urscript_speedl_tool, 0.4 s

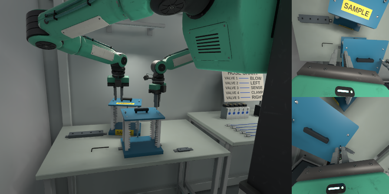R 70 249 919, 0 100 0, 56 0 83, 9. L -143 216 916, -1 99 15, 99 -1 12, 20. Base. Camera 499, 1 22 98, 100 -3 0

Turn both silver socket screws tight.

speedl(in_tool([0.000, -0.001, 0.000, 0.00, 0.00, 0.00]), a=5) # right
rq_move(255) # right
speedl(in_tool([-0.042, 0.031, 0.011, 0.07, -0.11, -0.71]), a=5) # left
rq_move(208) # left
set_base([0.000, 0.000, 0.000])
